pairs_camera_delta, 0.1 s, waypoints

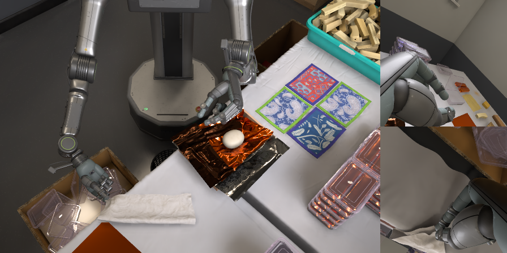R -303 256 1165, 68 42 -60, 18 69 70, 0, tips 15 48 149, 21 60 149, 7 53 75, -12 51 67, -26 50 61. L 45 -27 947, -76 64 -3, -58 -66 47, 5, tips 18 -39 148, 18 -73 149, 8 -52 88, -12 -48 78, -26 -46 71. Camera 1842, 2 -55 -84

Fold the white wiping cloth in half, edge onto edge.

R: position x=-9 y=-15 z=-24 thumb thumb_x=+4 thumb_y=+16 thumb_z=-6 index index_x=+1 index_y=-15 index_z=-6 middle middle_x=+0 middle_y=+0 middle_z=+0 ring ring_x=+0 ring_y=+0 ring_z=+0 little little_x=+0 little_y=+0 little_z=+0 | L: position x=+0 y=+0 z=+0 grip=+1 thumb thumb_x=+0 thumb_y=+0 thumb_z=+0 index index_x=+0 index_y=+0 index_z=+0 middle middle_x=+0 middle_y=+0 middle_z=+0 ring ring_x=+0 ring_y=+0 ring_z=+0 little little_x=+0 little_y=+0 little_z=+0
